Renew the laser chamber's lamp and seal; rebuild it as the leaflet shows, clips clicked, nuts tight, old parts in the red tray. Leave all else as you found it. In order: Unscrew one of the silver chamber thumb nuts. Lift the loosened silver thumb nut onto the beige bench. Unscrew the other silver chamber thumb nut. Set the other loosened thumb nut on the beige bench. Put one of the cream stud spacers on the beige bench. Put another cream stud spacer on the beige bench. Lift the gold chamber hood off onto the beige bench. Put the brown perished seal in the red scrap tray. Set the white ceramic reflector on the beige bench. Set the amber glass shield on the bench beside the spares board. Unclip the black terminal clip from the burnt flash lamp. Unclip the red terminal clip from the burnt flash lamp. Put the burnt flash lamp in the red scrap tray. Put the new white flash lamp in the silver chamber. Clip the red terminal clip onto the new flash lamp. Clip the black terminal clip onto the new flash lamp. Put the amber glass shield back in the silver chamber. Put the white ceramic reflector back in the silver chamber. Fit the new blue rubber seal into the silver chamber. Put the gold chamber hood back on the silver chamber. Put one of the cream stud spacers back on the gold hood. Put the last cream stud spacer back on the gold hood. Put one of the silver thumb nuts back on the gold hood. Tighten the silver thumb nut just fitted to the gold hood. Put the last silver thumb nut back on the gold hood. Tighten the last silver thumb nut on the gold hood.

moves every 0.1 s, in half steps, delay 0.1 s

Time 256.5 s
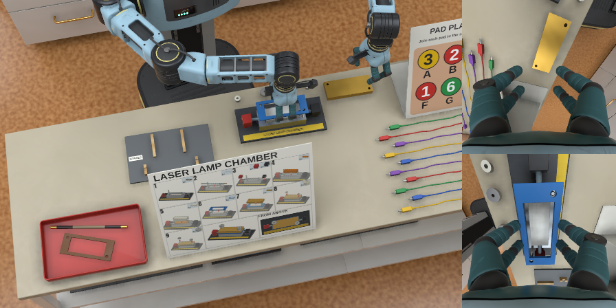C567 R527933471500600500516500401054t519466631i519536631m481536631r481466631e451884480 L589921495500600500453500588050t519533631i519467631m481467631r481533631e585887568

R496530503
R496538503
R496542503
R496536503
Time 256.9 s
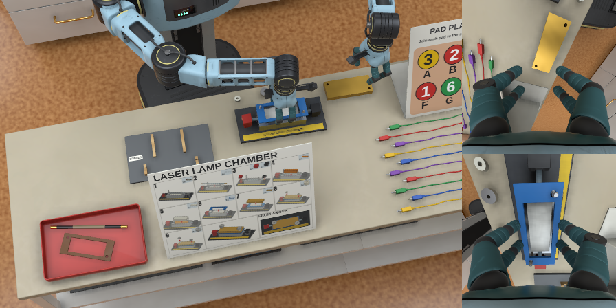C567 R527938471500600500516500401054t519466631i519536631m481536631r481466631e450886479 L589921495500600500453500588050t519533631i519467631m481467631r481533631e585887568

R496528503
R496520501
hold
hold
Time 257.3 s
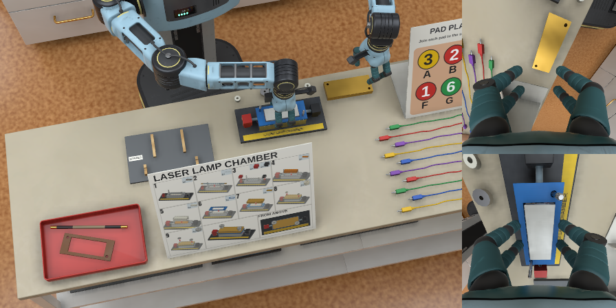C567 R527942471500600500516500401054t519466631i519536631m481536631r481466631e450888479 L589921495500600500453500588050t519533631i519467631m481467631r481533631e585887568

hold
hold
Rt500505499i500491499m500491499r500508499 L488512502500506500500t500509500i500491500m500491500r500509500
Rt500501500i500501500m500501500r500501500 L481528505500514500500
R498494502t500498500i500502500m500502500r500498500 L467554509500524500500m500492500r500508500
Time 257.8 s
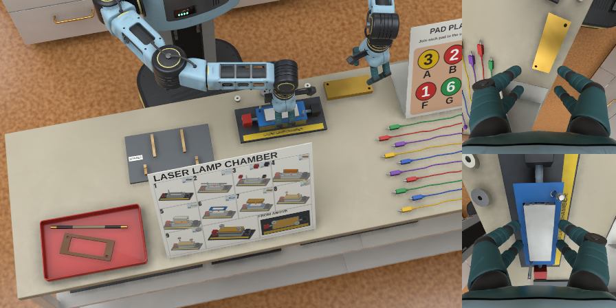C567 R527943471500600500516500401055t519465631i519536631m481537631r481466631e450889479 L588922495500600500455500589058t519538631i519463631m481464631r481536631e585887569

R498488502t500496500i500504500m500504500r500496500 L457572511500530500500
R498472502t500492500i500507500m500507500r500491500 L455574511500532500500
R494456501t500493500i500506500m500506500 L461564510500534502500
R486436500i500503500m500502500r500495500 L473546508500528502500
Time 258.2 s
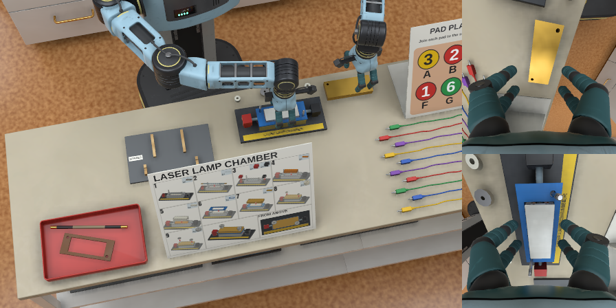C567 R527940471500600500516500401066t519459631i519542631m481542631r481460631e450888479 L582933496501600500470500595067t519542631i519459631m481458631r481542631e585890571

R470424501t500499500 L481530505498524502500
R437430500 L486518504498514500500
R403446499
R376464500 L494504501
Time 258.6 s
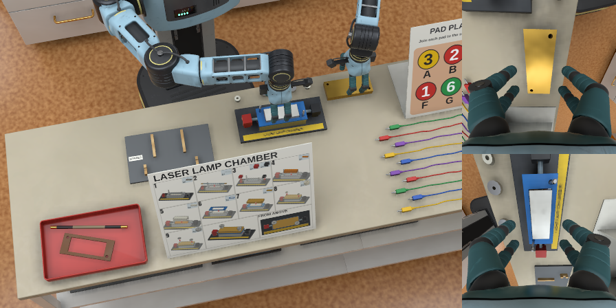C567 R521929471500600500516500401070t519457631i519543631m481543631r481457631e446883477 L580939497500600500482500598067t519542631i519459631m481458631r481542631e585892573

R364478500
R360486500
R360488500 L498498502
R358490501
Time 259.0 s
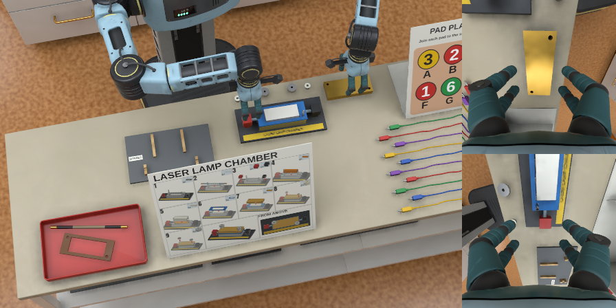C567 R500925470501600499516499401070t519457631i519543631m481543631r481457631e426881467 L579939497500600500482500598067t519542631i519459631m481458631r481542631e585892573

R358490501e372500488
R358490501e368500499
R358490501
R358490501
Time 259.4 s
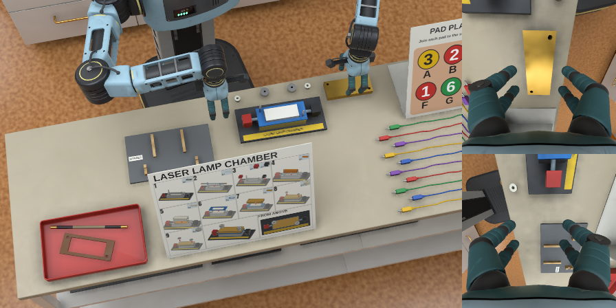C567 R478924470501600500516499401070t519457631i519543631m481543631r481457631e404881464 L579939497500600500482500598067t519542631i519459631m481458631r481542631e585892573

R358490501501500504500
R360492500
R364492500
R385492500
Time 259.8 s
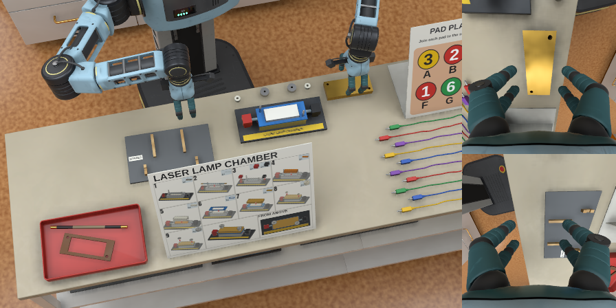C567 R455922470501600499516499401070t519457631i519543631m481543631r481457631e382883469 L579939497500600500482500598067t519542631i519459631m481458631r481542631e585892573

R409494502
R446496503
hold
hold
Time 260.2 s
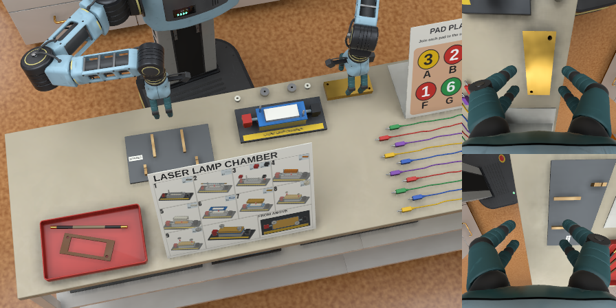C567 R441921470501600500516500401070t519457631i519543631m481543631r481457631e367885476 L579939497500600500482500598067t519542631i519459631m481458631r481542631e585892573

R496500501
hold
hold
L498514502
L498532500
